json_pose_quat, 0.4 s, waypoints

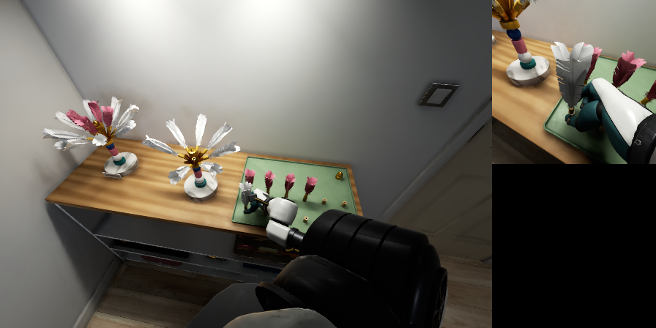R 356 -381 845, 42 37 -83, 66 -75 0, 11, tips 15 28 125, 15 66 126, 6 43 74, -10 40 66, -22 39 59. Base. Head -46 46. Camera 45 -63 1552, 49 -50 -72, -72 -70 0
{"arm": {"position": [0.356, -0.381, 0.845], "rotation": [0.104, -0.895, -0.337, -0.273], "gripper": 0.011, "thumb": [0.015, 0.028, 0.125], "index": [0.015, 0.066, 0.126], "middle": [0.006, 0.043, 0.074], "ring": [-0.010, 0.040, 0.066], "little": [-0.022, 0.039, 0.059]}, "base": [0.000, 0.000, 0.000], "head": [-0.798, 0.801]}

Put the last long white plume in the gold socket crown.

{"arm": {"gripper": 0.001, "thumb": [0.015, 0.034, 0.125], "index": [0.016, 0.058, 0.126], "ring": [-0.010, 0.041, 0.065], "little": [-0.021, 0.039, 0.059]}}
